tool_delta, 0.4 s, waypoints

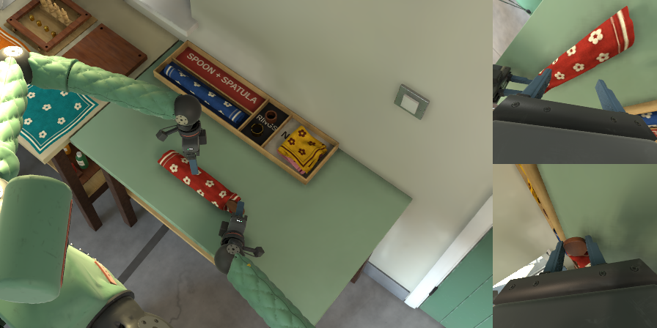R -18 1769 778, 11 43 90, -24 89 -39, 39. L -153 1700 921, 6 97 -24, -4 24 97, 84. Base. Camera 1809, 0 88 47, 100 0 0

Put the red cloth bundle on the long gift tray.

R500500500500500500491 L493490507498508527506 B500500500
